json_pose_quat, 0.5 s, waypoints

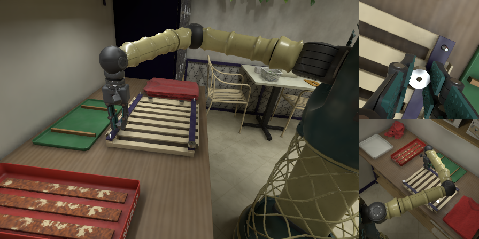R 692 -625 79, 0 0 -100, 74 -67 0, 23. Base. Camera 971 -38 457, -62 -61 -49, -73 68 8
{"arm": {"position": [0.692, -0.625, 0.079], "rotation": [0.002, -0.915, -0.404, 0.000], "gripper": 0.023}, "base": [0.000, 0.000, 0.000]}

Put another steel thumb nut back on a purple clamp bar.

{"arm": {"position": [0.727, -0.627, 0.089], "rotation": [-0.001, -0.886, -0.464, 0.001], "gripper": 0.017}, "base": [0.000, 0.000, -0.001]}
